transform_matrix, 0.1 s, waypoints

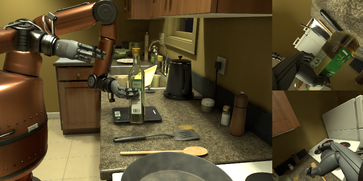R 432 154 337, 28 90 -34, 95 -30 1, 59, tips 13 4 105, 20 75 106, 5 76 105, -9 34 55. L 434 363 162, 86 50 0, -50 86 0, 55, tips 13 -5 105, 17 -72 105, 4 -72 105, -10 -73 102. Camera 947 -330 434, -57 77 -29, 80 60 1
right matrix: 0.091 0.954 0.284 0.432 0.325 -0.298 0.898 0.154 0.942 0.011 -0.337 0.337; gripper: 0.059; thumb: 0.013 0.004 0.105; index: 0.020 0.075 0.106; middle: 0.005 0.076 0.105; ring: -0.009 0.034 0.055
left matrix: 0.000 -0.502 0.865 0.434 0.003 0.865 0.502 0.363 -1.000 0.002 0.002 0.162; gripper: 0.055; thumb: 0.013 -0.005 0.105; index: 0.017 -0.072 0.105; middle: 0.004 -0.072 0.105; ring: -0.010 -0.073 0.102

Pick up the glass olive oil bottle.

right matrix: 0.095 0.952 0.290 0.406 0.325 -0.305 0.895 0.226 0.941 0.009 -0.339 0.334; thumb: 0.013 0.003 0.105; index: 0.020 0.074 0.105; middle: 0.005 0.076 0.106; ring: -0.009 0.034 0.056
left matrix: 0.003 -0.305 0.952 0.410 0.009 0.952 0.305 0.329 -1.000 0.008 0.006 0.160; gripper: 0.041; thumb: 0.012 -0.050 0.092; index: 0.017 -0.046 0.100; middle: 0.003 -0.058 0.102; ring: -0.010 -0.066 0.102
